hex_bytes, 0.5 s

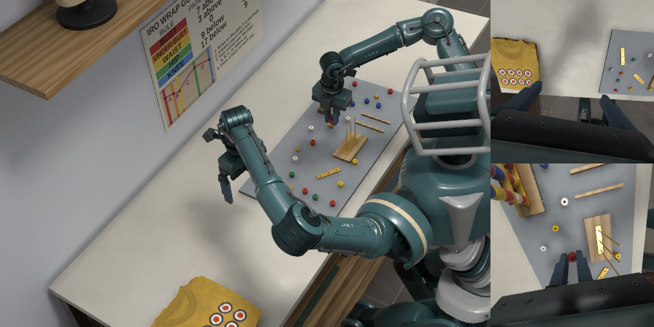R 124 1385 1490, -1 100 1, 83 1 -55, 16. L -121 1202 1086, 0 100 0, 68 0 73, 110. Base. Camera 2289, -7 72 69, 99 10 0

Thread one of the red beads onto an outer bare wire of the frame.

8EBAE9548800800800FFF800800800800800800000800800800
